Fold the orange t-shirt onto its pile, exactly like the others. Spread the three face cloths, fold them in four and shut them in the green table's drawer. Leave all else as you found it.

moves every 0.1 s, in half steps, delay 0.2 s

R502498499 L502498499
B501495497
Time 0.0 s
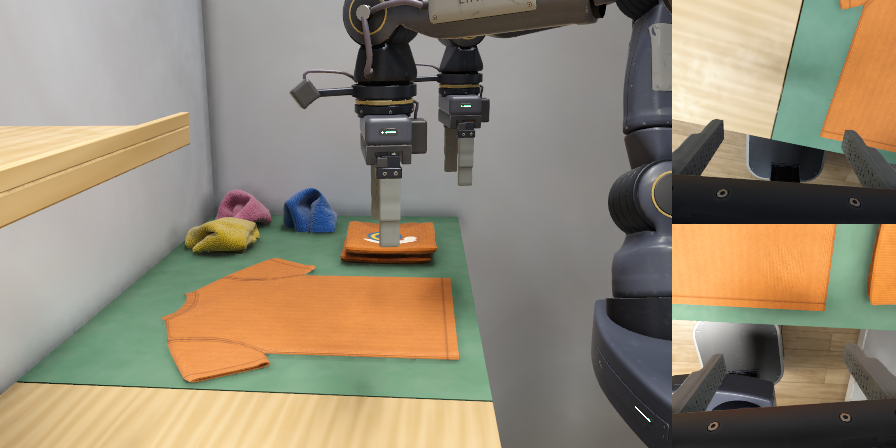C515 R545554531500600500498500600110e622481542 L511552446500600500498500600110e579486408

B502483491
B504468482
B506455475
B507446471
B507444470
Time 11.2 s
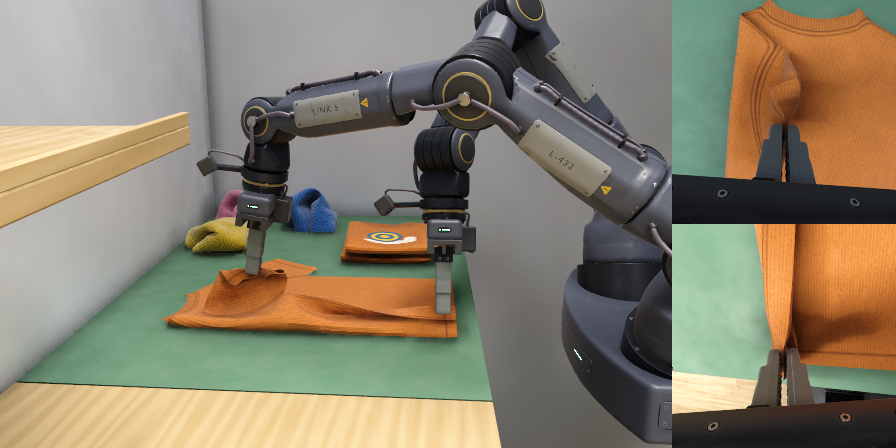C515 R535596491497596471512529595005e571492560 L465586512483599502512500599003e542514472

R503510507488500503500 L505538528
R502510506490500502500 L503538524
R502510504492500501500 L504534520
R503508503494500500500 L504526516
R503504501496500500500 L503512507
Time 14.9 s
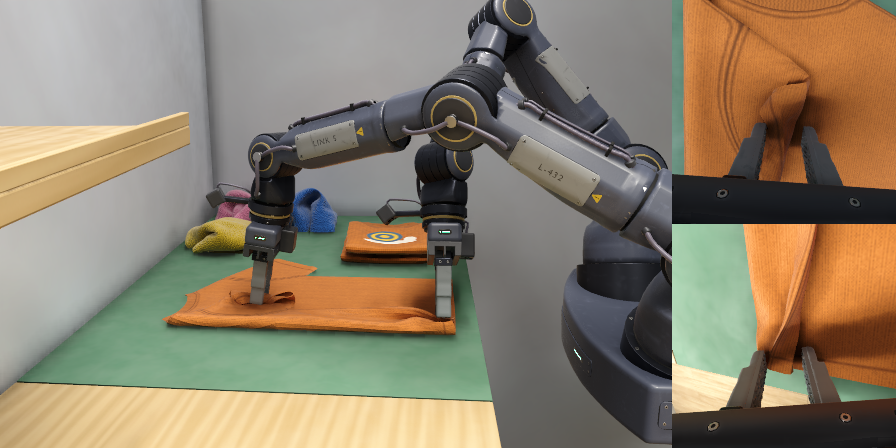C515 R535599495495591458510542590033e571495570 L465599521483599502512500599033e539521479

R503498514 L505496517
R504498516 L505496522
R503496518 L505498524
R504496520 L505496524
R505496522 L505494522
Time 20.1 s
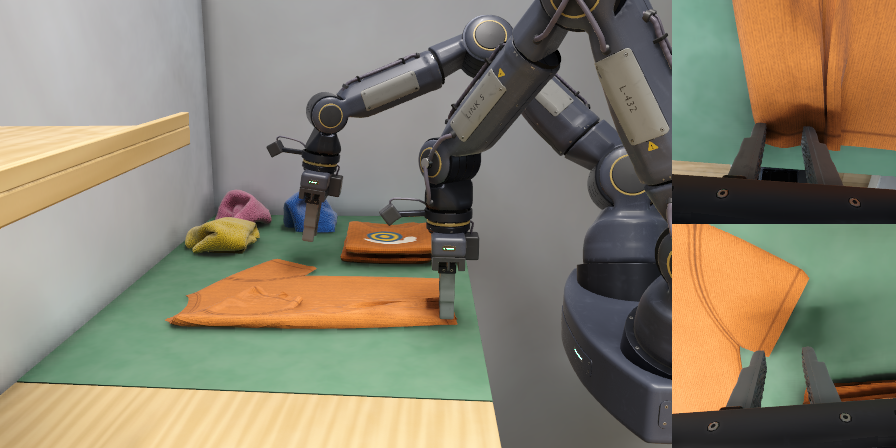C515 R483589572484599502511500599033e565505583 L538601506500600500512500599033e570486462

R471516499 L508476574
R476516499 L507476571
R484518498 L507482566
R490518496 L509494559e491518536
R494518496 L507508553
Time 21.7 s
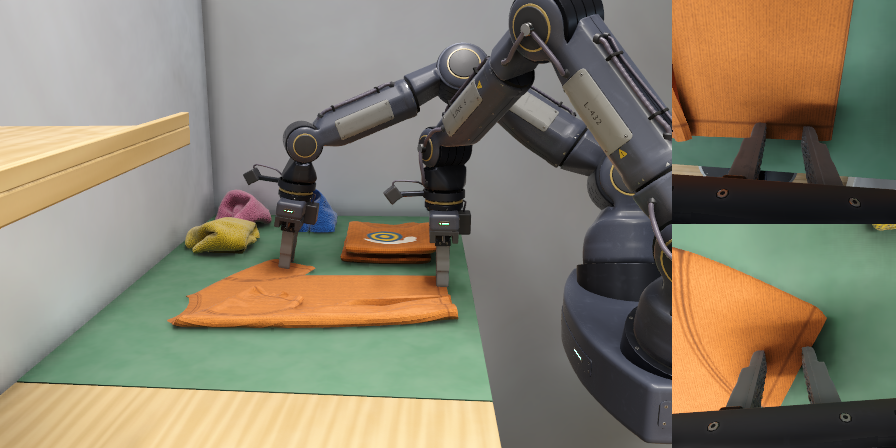C515 R473602572483599502512500599033e555516580 L542602543500600500512500599033e569495486

L494474468500496500516
L490466454500496500500
L489468446500496500512
L489478440500496500500
L491490435500496500506
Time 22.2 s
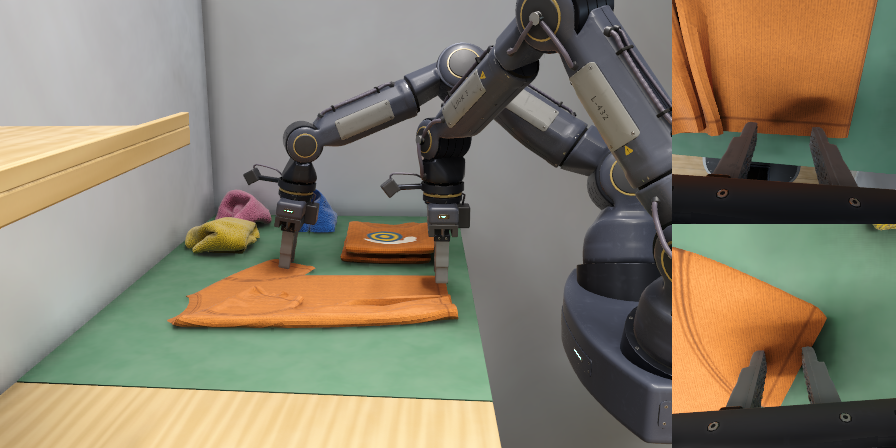C515 R473602572483599502512500599033e555516580 L540597535500600500510500600055e569492481

L491498435497496499500
L492500432496494500500
L495500446
L498504464498498501500
L499522481
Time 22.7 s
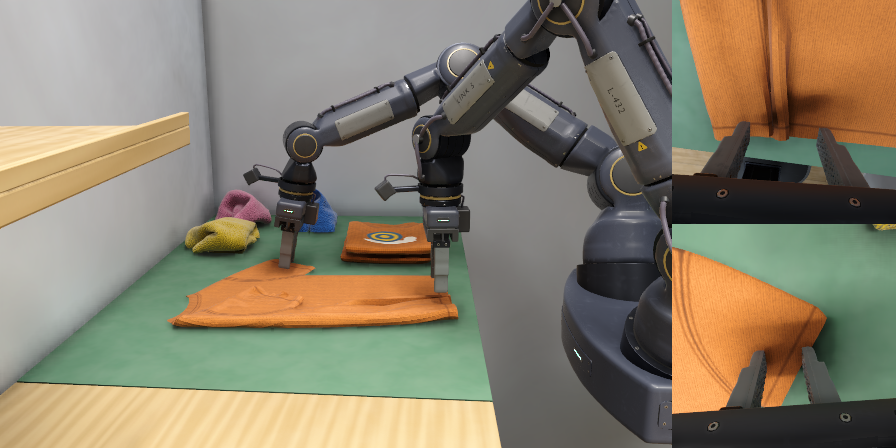C515 R472602572483599502512500599033e555516580 L537595518500600498505502600062e571487469

L499538492498500501503
L501532497
L502512499
hold
hold
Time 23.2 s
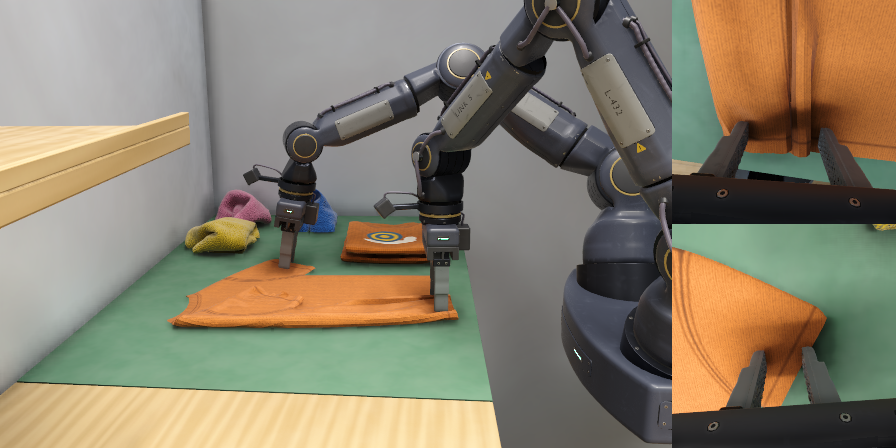C515 R472602572483599502512500599033e555516580 L537601515500600497505503600065e569488470

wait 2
L502500499
L502502499
hold
L501502497
L501504497
L502504499
L502504499
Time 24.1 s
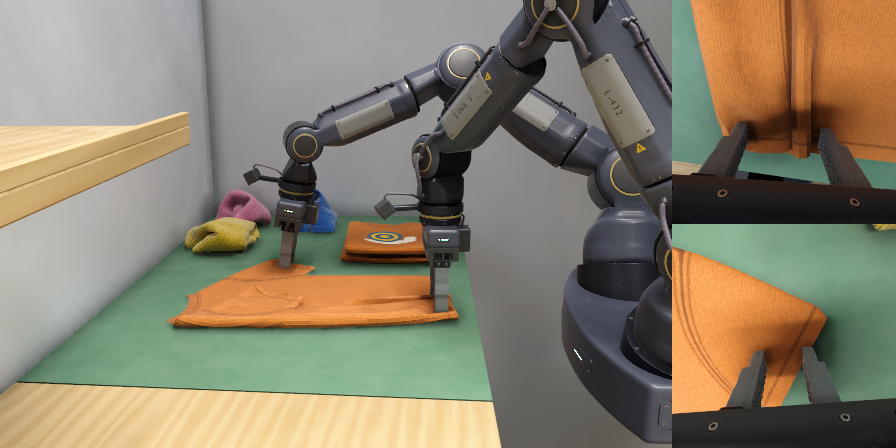C515 R473602572483599502512500599033e555516580 L537601515500600497505503600065e569488470

L502502499500500500497
L503502497500500500510
L501502493500502500505
L500500489500502500511
L499500487
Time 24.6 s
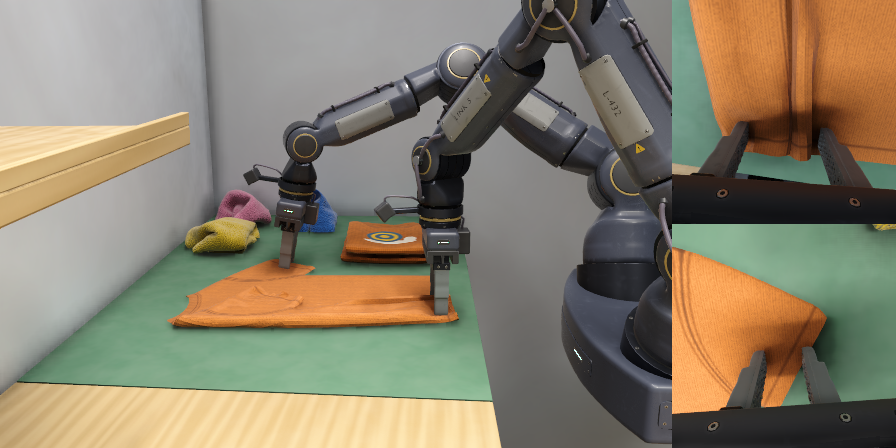C515 R473602572483599502512500599033e555516580 L537602515500600497505503600064e568489470

L499500487500502500519
L499500487
L501500487501502502516
L502500488501502502500
L500500489500504500505
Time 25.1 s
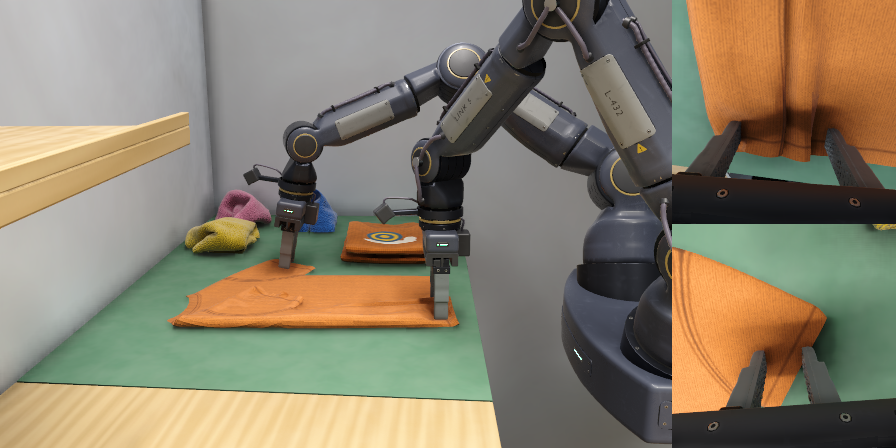C515 R473602572483599502512500599033e555516580 L536602512500600497507503600081e568488469

L499502487
L499502487500502500506
L501502487500502500500
L502502488500502500505
L501502487500502500500
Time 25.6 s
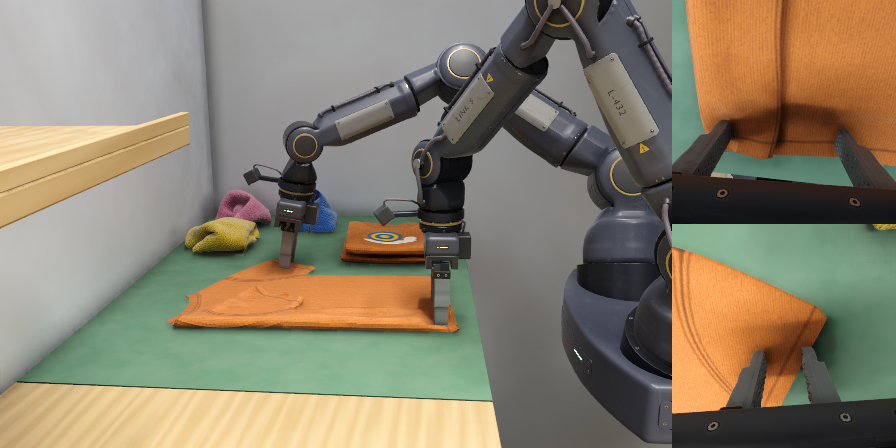C515 R473602572483599502512500599033e555516580 L536602510500600498509503600098e568488466

L501502487500502500506
L501502487500502500500
L501502491500502500500
hold
hold
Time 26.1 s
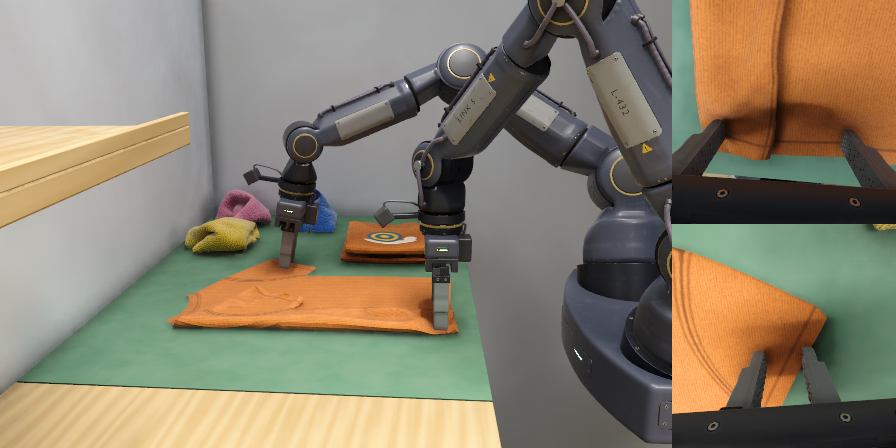C515 R473602572483599502512500599033e555516580 L536603507499600498511502599108e568487464

L501502497
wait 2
L501490497
L504478498502500499500
R499498498 L503470501
R499496498499502503500 L503468503502500499497
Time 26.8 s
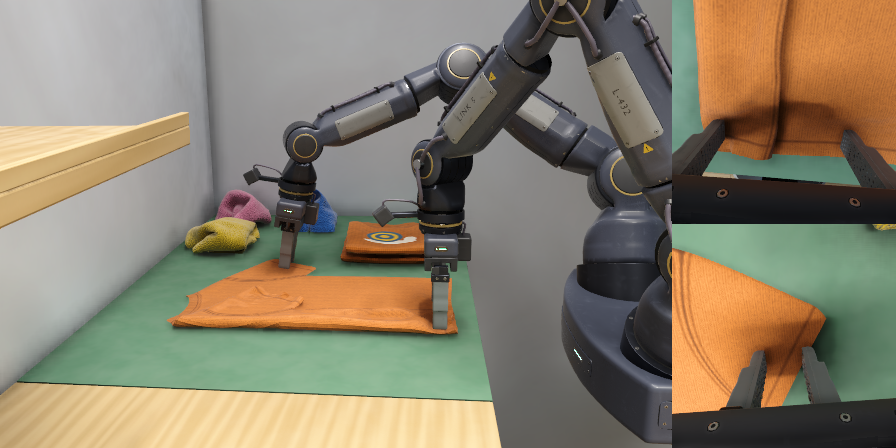C515 R472602572483599502512500599033e555516580 L536601506500600498512502599108e569487463

L503474507
R502498499 L503478514501500502480
L506484532
R500498500 L510488550500500500476
L512490566
